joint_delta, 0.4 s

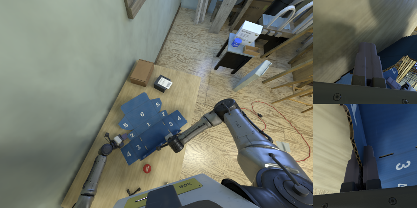R joints 47 31 -123 116 15 -69 5, 224 -113 57, 20 7 -98, 92 33 21, 2. L joints -15 28 -20 92 77 -37 15, 334 200 26, 42 -67 -61, 32 -52 79, 0. Torso joints 512. Base. Camera 214 -14 875, 35 -9 -93, -25 -97 0

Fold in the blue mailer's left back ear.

R499502501493502515500498 L421482501624356504622500 T499 B500500500
